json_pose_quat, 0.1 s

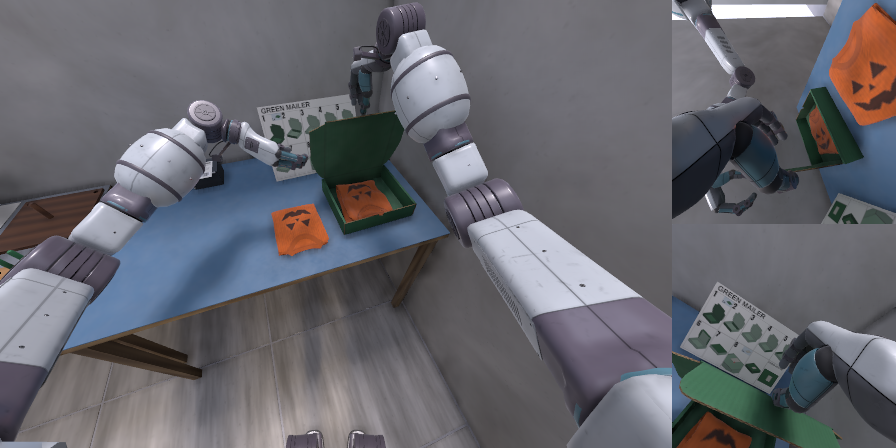R 963 -78 1143, 11 3 -99, 94 32 11, 39, tips 21 29 153, 30 88 155, 6 88 155. L 828 141 1037, 61 -62 -49, 72 69 2, 61, tips 22 -17 153, 30 -99 154, 6 -99 154. Base. Head 0 50. Camera 183 0 1456, 64 0 -77, 0 -100 0
{"right": {"position": [0.963, -0.078, 1.143], "rotation": [0.035, 0.581, 0.812, 0.043], "gripper": 0.039, "thumb": [0.021, 0.029, 0.153], "index": [0.030, 0.088, 0.155], "middle": [0.006, 0.088, 0.155]}, "left": {"position": [0.828, 0.141, 1.037], "rotation": [0.468, 0.344, 0.792, -0.188], "gripper": 0.061, "thumb": [0.022, -0.017, 0.153], "index": [0.030, -0.099, 0.154], "middle": [0.006, -0.099, 0.154]}, "base": [0.000, 0.000, 0.000], "head": [0.001, 0.874]}

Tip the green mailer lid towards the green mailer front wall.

{"right": {"position": [0.962, -0.079, 1.131], "rotation": [0.028, 0.581, 0.812, 0.041], "gripper": 0.040, "thumb": [0.021, 0.027, 0.153]}, "left": {"position": [0.829, 0.141, 1.036], "gripper": 0.062, "index": [0.030, -0.099, 0.155]}}
